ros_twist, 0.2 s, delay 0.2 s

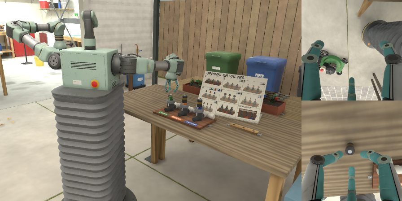R 594 -377 91, -1 0 -100, -94 -35 1, 50, tips 0 -33 147, 29 17 146, -29 16 147. L 335 387 312, 0 0 -100, 0 -100 0, 142, tips 0 82 147, 71 -41 147, -71 -41 147. Base. Camera -1280 -651 644, 92 21 -32, 23 -97 2

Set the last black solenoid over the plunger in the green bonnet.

right_twist: {linear: {x: 0.000, y: 0.000, z: -0.007}, angular: {x: -0.01, y: -0.01, z: 0.04}}
right_gripper: {position: 0.050}
right_thumb: {thumb_x: 0.000, thumb_y: 0.000, thumb_z: 0.000}
right_index: {index_x: 0.000, index_y: 0.000, index_z: 0.000}
right_middle: {middle_x: 0.000, middle_y: 0.000, middle_z: 0.000}
left_twist: {linear: {x: -0.001, y: -0.002, z: 0.001}, angular: {x: 0.00, y: 0.00, z: 0.00}}
left_gripper: {position: 0.142}
left_thumb: {thumb_x: 0.000, thumb_y: 0.000, thumb_z: 0.000}
left_index: {index_x: 0.000, index_y: 0.000, index_z: 0.000}
left_middle: {middle_x: 0.000, middle_y: 0.000, middle_z: 0.000}
cmd_vel: {linear: {x: 0.000, y: 0.000}, angular: {z: 0.00}}
